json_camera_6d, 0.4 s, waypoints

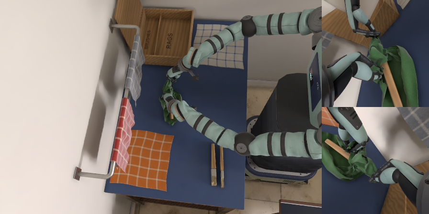R 66 -130 1455, 9 38 92, -99 8 7, 0, tips 10 47 102, 17 34 102, 0 48 108. L 25 -16 1444, -20 32 93, 42 88 -22, 0, tips 11 -32 105, 19 -40 105, 3 -40 106. Base. Camera 1364, -9 -38 -92
{"right": {"position": [0.066, -0.130, 1.455], "rotation": [0.051, 0.922, -0.383, -0.994, 0.082, 0.065], "gripper": 0.000, "thumb": [0.010, 0.047, 0.102], "index": [0.017, 0.034, 0.102], "middle": [0.000, 0.048, 0.108]}, "left": {"position": [0.025, -0.016, 1.444], "rotation": [0.884, -0.350, 0.310, 0.424, 0.879, -0.216], "gripper": 0.000, "thumb": [0.011, -0.032, 0.105], "index": [0.019, -0.040, 0.105], "middle": [0.003, -0.040, 0.106]}, "base": [0.000, 0.000, 0.000]}

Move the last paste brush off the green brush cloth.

{"right": {"position": [0.066, -0.129, 1.452], "rotation": [0.052, 0.922, -0.384, -0.994, 0.083, 0.065], "gripper": 0.000, "thumb": [0.016, 0.070, 0.088], "index": [0.015, 0.021, 0.094], "middle": [0.004, 0.030, 0.099]}, "left": {"position": [0.022, -0.013, 1.459], "rotation": [0.882, -0.350, 0.315, 0.426, 0.878, -0.218], "gripper": 0.000, "thumb": [0.014, -0.046, 0.101], "index": [0.017, -0.032, 0.101], "middle": [0.004, -0.035, 0.103]}, "base": [0.000, 0.000, 0.000]}
